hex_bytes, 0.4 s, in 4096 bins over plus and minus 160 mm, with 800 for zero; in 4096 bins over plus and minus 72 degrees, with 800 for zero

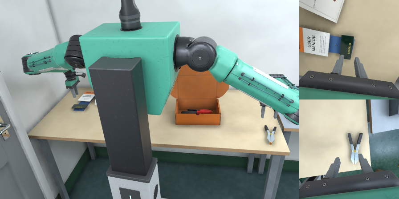R 567 799 1110, 0 100 3, 98 1 -21, 52. L -596 798 1538, -1 100 0, -21 0 -98, 30. Base. Camera 925, -5 50 87, 100 9 0

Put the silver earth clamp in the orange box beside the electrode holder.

7678AC7F57EF7DE86E87D800800800800800800BA1800800800
